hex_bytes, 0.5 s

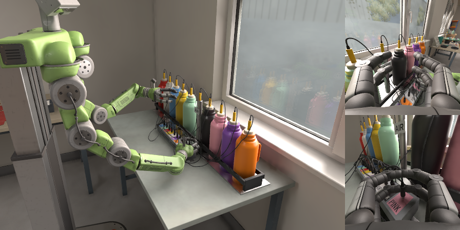R 92 697 1251, 34 1 94, 94 1 -34, 0, tips 18 -6 129, 18 4 129, -18 10 129, -18 -10 129. L -5 479 1390, 90 1 -43, -43 0 -90, 46, tips 19 31 147, 18 -31 147, -18 -31 147, -18 31 146. Base. Camera 791, 0 39 92, 100 1 0

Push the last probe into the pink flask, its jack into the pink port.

7047E27DC800800800FFF80080080080080080080080080080080F7F68038057FE800800800A0F800800800800800800800800800800800800800800800
